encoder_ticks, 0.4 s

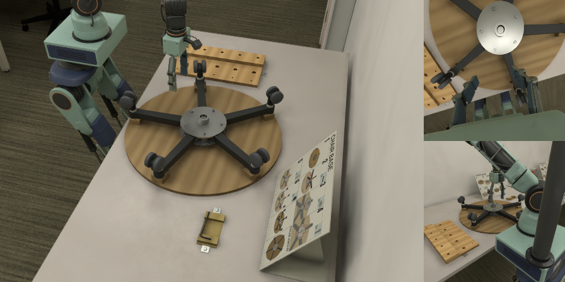R joints -35 49 -80 114 54 67 118, 428 -160 181, 0 0 -100, -9 -100 0, 89. Torso joints 387. Base. Camera 844 -1361 1116, -17 69 -70, 97 25 1
1646,2610,1143,3345,2665,2812,3387,89,387,0,0,2048

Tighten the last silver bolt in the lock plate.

done
